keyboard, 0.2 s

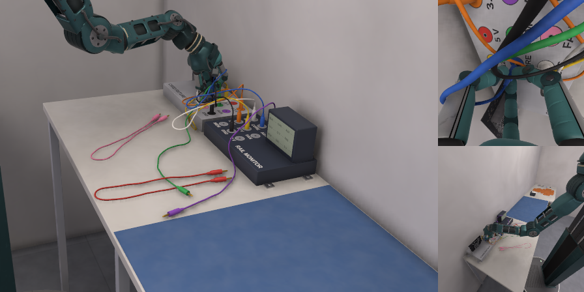R 17 603 1574, 25 91 32, -96 20 18, 7, tips 0 -13 152, 9 5 150, -10 6 153. Base. Camera 677, 3 45 89, 100 -6 0

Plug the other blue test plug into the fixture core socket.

> f5 x7 thumb 0 4 -2 index -4 -2 -3 middle 4 -2 -4
